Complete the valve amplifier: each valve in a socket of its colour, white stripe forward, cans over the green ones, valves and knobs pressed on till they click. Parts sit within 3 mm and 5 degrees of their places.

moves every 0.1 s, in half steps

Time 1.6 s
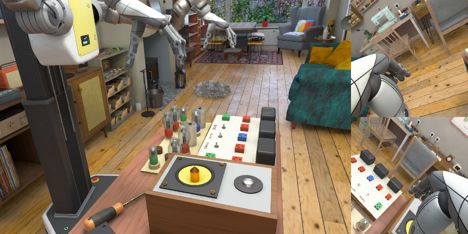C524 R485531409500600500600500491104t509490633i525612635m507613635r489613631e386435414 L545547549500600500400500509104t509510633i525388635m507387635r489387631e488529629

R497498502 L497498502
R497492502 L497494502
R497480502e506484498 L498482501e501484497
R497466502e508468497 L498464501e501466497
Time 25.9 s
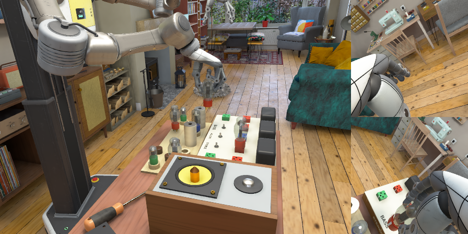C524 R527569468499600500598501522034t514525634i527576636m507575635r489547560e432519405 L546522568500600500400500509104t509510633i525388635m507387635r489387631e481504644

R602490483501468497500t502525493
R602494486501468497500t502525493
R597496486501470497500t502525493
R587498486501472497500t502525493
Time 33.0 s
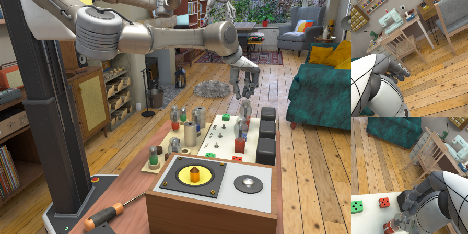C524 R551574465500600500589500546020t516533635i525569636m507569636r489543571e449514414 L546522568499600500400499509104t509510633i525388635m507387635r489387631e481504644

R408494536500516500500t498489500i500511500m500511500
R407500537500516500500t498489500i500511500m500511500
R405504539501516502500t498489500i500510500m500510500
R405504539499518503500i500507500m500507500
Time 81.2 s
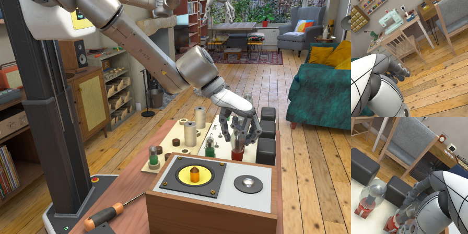C524 R538587410501600499594499465034t514525634i526575635m507575635r489546560e443485401 L546522568500600500400500509104t509510633i525388635m507387635r489387631e481504644

R497500499t500500499i500501500m500501500
Rt500500499
Rt500501500i500501500m500501500
R496498501t500500501i500501500m500501500
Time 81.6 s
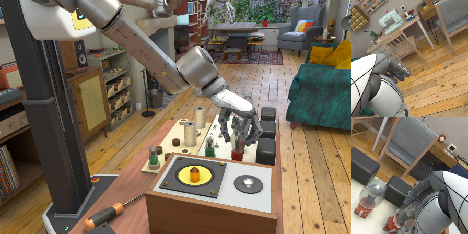C524 R538587410501600499594499465038t514523633i527577635m507577635r489546560e443485401 L546522567500600500400500509104t509510633i525388635m507387635r489387631e481504644

R496492501t500498500i500503500m500503500
R497472502t499494500i500507500m500507500r500499503
R497448502501500502500t500501500i499499500m500499500r500497511
R497434502t501507500i499493500m500493500e504446499
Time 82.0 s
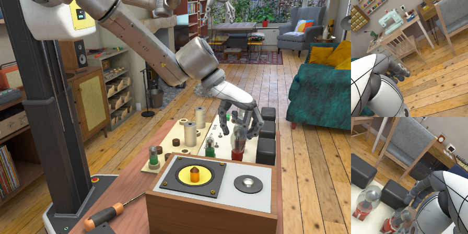C524 R538580410501600500594499465042t514521634i526579635m507580635r489544567e442480400 L546522567500600500400500509104t509510633i525388635m507387635r489387631e481504644

R497438502t502511500i499488500m500489500r500499507
R499462503t502511500i500489500m500489500
R498488501t501509500i500489500m500489500
Rt501508501i500495500m500493500
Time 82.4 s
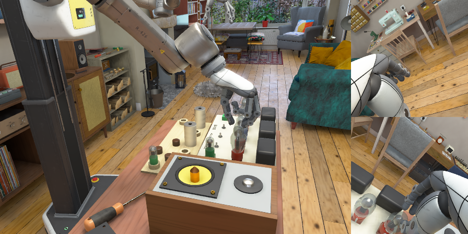C524 R538573410500600500594500465015t516534634i526565635m507565635r489543571e441474399 L546522568500600500400500509104t509510633i525388635m507387635r489387631e481504644

Rt501507501i500495500m500495500
Rt500501499m500498499
Rt501512495i498490497m500491497r500500498
Rt500501500i500499500m500501500r500500501
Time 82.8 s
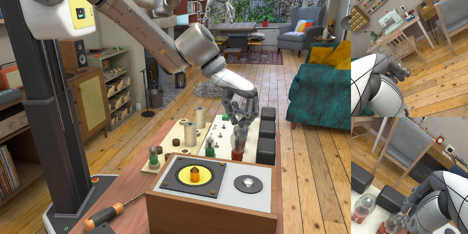C524 R538574410500600500594500465003t517540633i525559635m507560634r489543571e441473399 L546522567500600500400500509104t509510633i525388635m507387635r489387631e481504644

Rt500508498i499497499m500498499r500500499
Rt501514495i499495498m499495498r500500497
Rt502518492i498492496m499492496
Rt498492503i501503501m500504502r500500502
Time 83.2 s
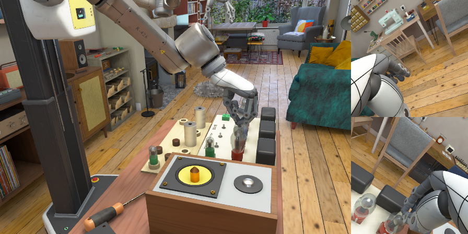C524 R538574410500600500594500465000t519549631i525558634m506555632r489543568e441473399 L546522567500600500400500509104t509510633i525388635m507387635r489387631e481504644

Rt498494502i500501500m501504502r500500502
Rr500501499
R497498502t499498501i500502501m500501501r500500501
R497504502t500504499i500499500m500499500r500500501
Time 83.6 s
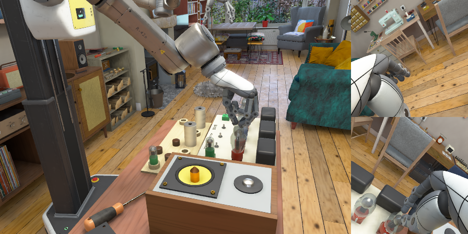C524 R538574410500600500594500465002t517542633i525560635m507560635r489544570e441474399 L546522568500600500400500509104t509510633i525388635m507387635r489387631e481504644

R497508502t501510497i500496499m499496498r500500497
R497512502t500498501i501501501m500501501r500500501
R497514502i501502501
R495520503t499494502m501504502
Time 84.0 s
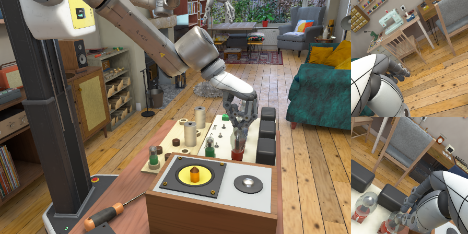C524 R538576410501600500594499465000t517543634i526561636m506557633r489544571e441475399 L546522568500600500400500509104t509510633i525388635m507387635r489387631e481504644

R496526501t499495502i500501500m501505503
R494530499t499496501m501506503
R493532500499500503500t499496501m500506504
Rm500507504
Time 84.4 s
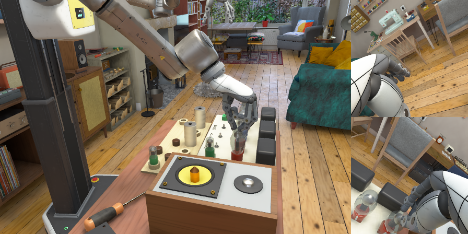C524 R538577410501600499594499465004t517540634i526562636m506558633r489544571e442477400 L545522568500600500400500509104t509510633i525388635m507387635r489387631e481504644

R493530505i499499500m501507505
Rm501508506
hold
Ri499498499m501508506
Rt500499501
Ri500498499m502509506
Rm502510506
R493522505t499495500i500501499m502514507
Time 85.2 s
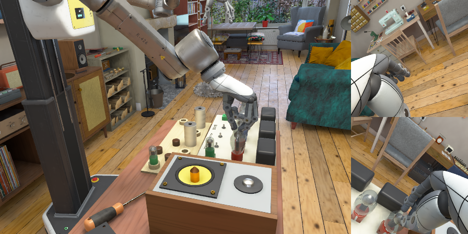C524 R538577410501600499594499465004t517540635i526562636m507559633r489544571e442477400 L545522568500600500400500509104t509510633i525388635m507387635r489387631e481504644

R496504505t499493500i500502499m502516507
R492488506t499495500i500500499
R474476508t499496499i500504500m500506500
R447472515t499495499i500507500m499499496e468476481 Le502500496
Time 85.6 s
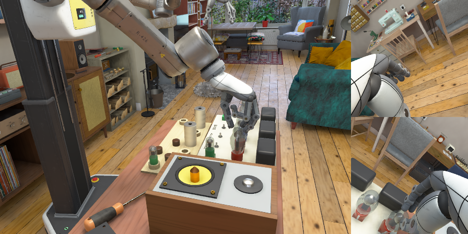C524 R536575411500600499594500465019t516534634i526564635m508574640r489544571e440475398 L547522567499600500400499509104t509510633i525388635m507387635r489387631e481504644

R421482523t499493500i500510501m499501496e457484476
R406494526t499491500i500511501m499505498e451492475
R402502526t499493500m499506499e450492476
R402504526
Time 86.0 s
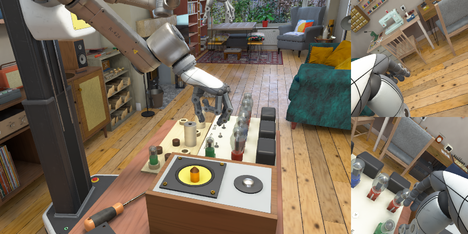C524 R517573416501600499594499465036t514525634i526577636m507577636r489544571e428471393 L546521568500600500400500509104t509510633i525388635m507387635r489387631e481504644

R400510528
R400512528i500501500
R400516528
R402524526e463508489
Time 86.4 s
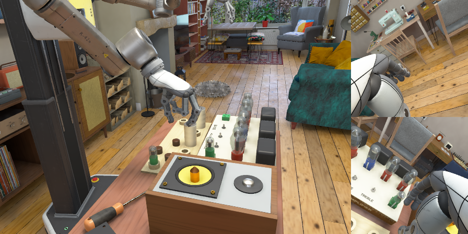C524 R496576422500600499594499465039t514523634i526578636m506579635r489544571e415472388 L546522567500600500400500509104t509510633i525388635m507387635r489387631e481504644

R406534526e472510490
R417546523e484522494
R436558520
R454560515
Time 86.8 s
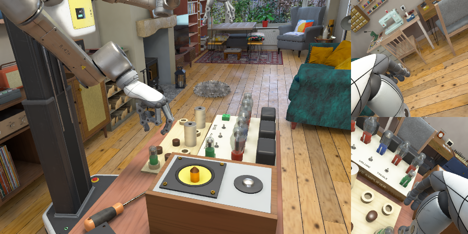C524 R480584426500600499594499465039t514523634i526579636m506579635r489544571e411476387 L546521568500600500400500509104t509510633i525388635m507387635r489387631e481504644

R474548508
R489530505
R497514502500498500500
hold
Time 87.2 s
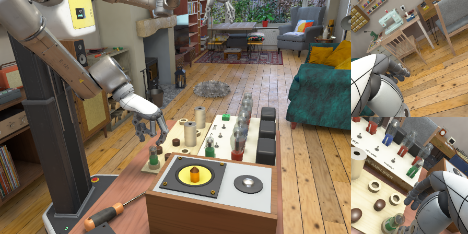C524 R476593427500600500594500465039t514523634i526579636m506579635r489544571e411482387 L546522567500600500400500509104t509510633i525388635m507387635r489387631e481504644

hold
hold
hold
R498498501500516500500
R498498501500534500500
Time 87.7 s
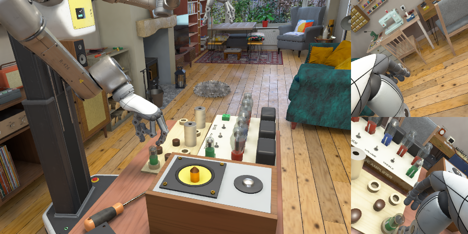C524 R476593427500600500593500464039t514523634i526579636m506579635r489544571e412482387 L546522567500600500400500509104t509510633i525388635m507387635r489387631e481504644

R498498504500548500500e530520508
R497498502500556500500
R497498502498552501500
R498496501497542499500
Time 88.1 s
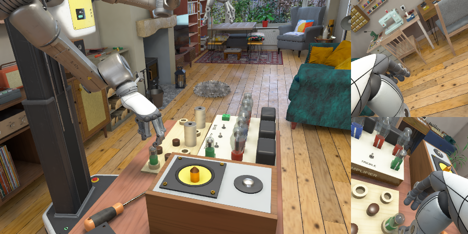C524 R476593427500600501572501430039t514523634i526579636m506579635r489544571e417487389 L546522568500600500400500509104t509510633i525388635m507387635r489387631e481504644

R499496503497524499500
hold
hold
hold
hold
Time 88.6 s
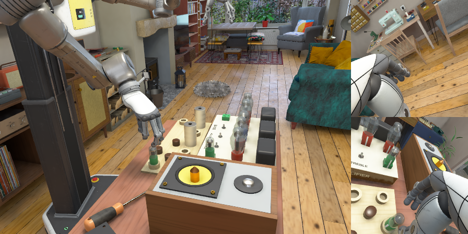C524 R476593427500600500564500423039t514523634i526579636m506579635r489544571e419489390 L546522567500600500400500509104t509510633i525388635m507387635r489387631e481504644

hold
R500498500
hold
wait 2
R498512501
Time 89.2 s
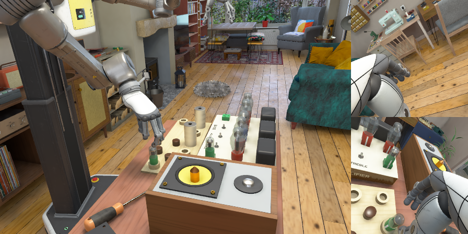C524 R476593427500600500564500423039t514523634i526579636m506579635r489544571e419489390 L546522568500600500400500509104t509510633i525388635m507387635r489387631e481504644

R501528502
R501538502e516524509
R498540501t500502500i500497500m500498500e517524510
R498532501t501505500i500494500m500495500
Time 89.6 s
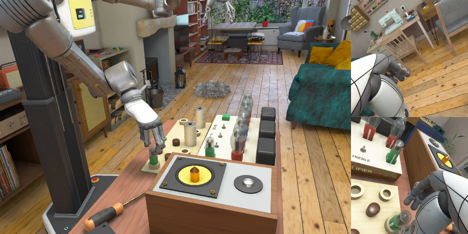C524 R476600427500600500564500423039t514523634i526579636m506579635r489544571e421494391 L546522567500600500400500509104t509510633i525388635m507387635r489387631e481504644

R497524502i500494500
R498512501t501504500i500494500m500495500
Rt501503500i500494500m500495500
Rt501503500i500494500m500495500
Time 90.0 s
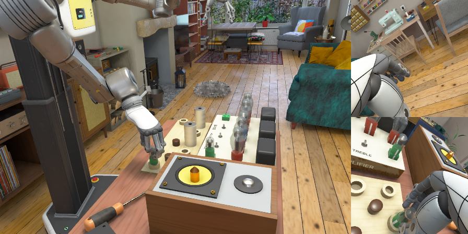C524 R476604427500600500564500423026t515529634i526570636m506572635r489544571e422496392 L546522567500600500400500509104t509510633i525388635m507387635r489387631e481504644

Rt501503500i500494500m500495500
Rt501504500i500494500m500495500
Rt500499500i500499499m500495500
Rm500495500
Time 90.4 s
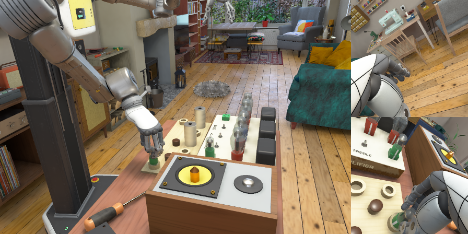C524 R476604427500600500564500423020t515530634i526565636m506566636r489544571e422496392 L546522568500600500400500509104t509510633i525388635m507387635r489387631e481504644

Rt500502499i499497499m500500499
Rt501511498i499493499m500498498r500500499
Rt502515497i499492499m500496498r500500497
R497494502t502517496i499491498m500494498
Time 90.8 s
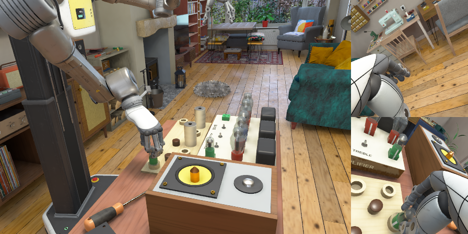C524 R476604427500600500564500423018t515531634i526564636m507565635r489544570e422496392 L546522568500600500400500509104t509510633i525388635m507387635r489387631e481504644

R498478501500498500500t501516496i498490497r500500497
R501456504500494500500t501516496i498489496m500492497r500500497
R511434512500484500500t501517495r500500497
R524422525500472500500t502517495i497489496r500500497e499444491
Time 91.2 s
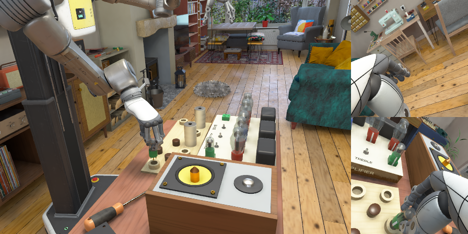C524 R477598428500600500567500426017t515531634i527564636m507564635r489544566e420491390 L546522567500600500400500509104t509510633i525388635m507387635r489387631e481504644

R539426539500466500500t502518495i497489496r500501497e512454499
R552438551500466500500t502519495r500501497e526466506
R564450561500464500500t502520494i498488496r500501497
R569460564500464500500t502520494
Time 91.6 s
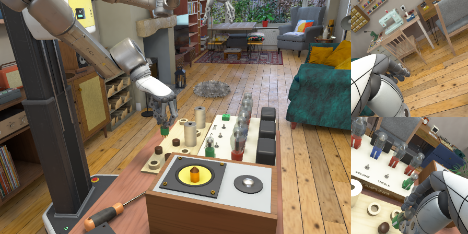C524 R489583438500600499585500447016t515531634i526564636m507564635r489545562e425483391 L546522568500600500400500509104t509510633i525388635m507387635r489387631e481504644

R570470566500464500500t502521494m499492497r500501498
R568476567502464499500t502522493i497487495m499491496r500502499
R570480566502464499500t502522493e556496529
R571482568502464499500t502522493i497486495e563490535
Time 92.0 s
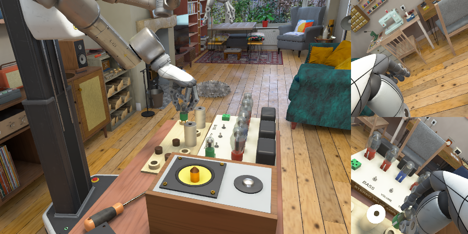C524 R504578452500600500596500472016t515531634i526564636m506564635r489547560e436482396 L546522568500600500400500509104t509510633i525388635m507387635r489387631e481504644

R572486569502464499500t502522493
R571490568500466500500t502522493
R571492568500466500500t502522493
R571492568501464497500t502522493
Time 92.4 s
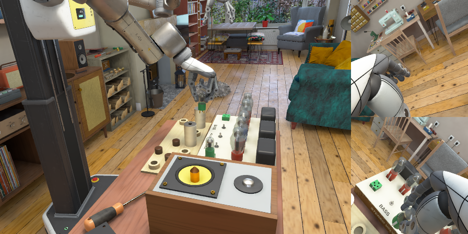C524 R521576467499600499600501499016t515531634i527564636m506564635r489547560e449481405 L546522568500600500400500509104t509510633i525388635m507387635r489387631e481504644

R571494568501464497500t502522493e560496551
R570496566502466499500t502522493m500492496e561494557
R567498563502466499500t502522493e558496560
R560498559500470500500t502522493e555494562
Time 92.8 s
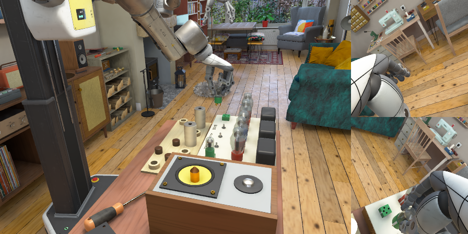C524 R537575481499600500597501526016t515531634i527564636m507564635r489547560e462479416 L546522568500600500400500509104t509510633i525388635m507387635r489387631e481504644

R542502544499478498500t503522493e542500551
R525502526501486497500t503522493
R511500509t503522493
R501500502t503522493
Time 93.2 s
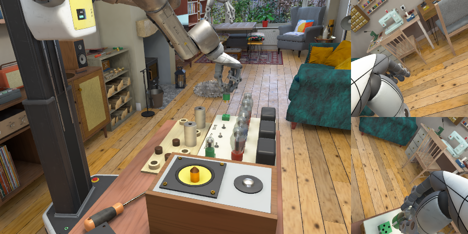C524 R544576487500600500593500537016t515531634i527564636m507564635r489547560e468479423 L546522568500600500400500509104t509510633i525388635m507387635r489387631e481504644

Rt503522493m499492497
Rt503522493
Rt503522493
Rt503522493i497486494
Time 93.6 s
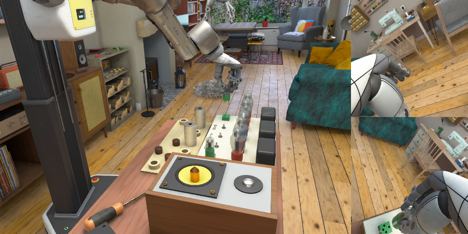C524 R544576487500600500593500537016t515532634i527564636m506564635r489547560e467479423 L546522568500600500400500509104t509510633i525388635m507387635r489387631e481504644

Rt503522493
R496498498t503522493
Rt503522493i496486495
R497498499500498500500t503522493
